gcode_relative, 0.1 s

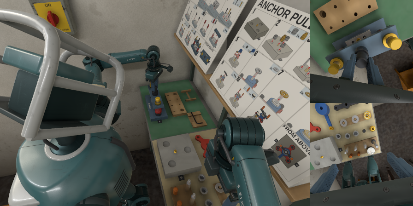R 383 -97 1122, 0 0 -100, 0 -100 0, 110. L 307 504 983, 0 0 -100, -59 -81 0, 24. Base. Camera 202 -268 1605, 9 72 -69, 99 -16 -3

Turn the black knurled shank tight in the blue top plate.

T2 G91 G1 X0.2 Y0.3 Z-0.2 A0.0 B0.0 C-12.3 S0.3
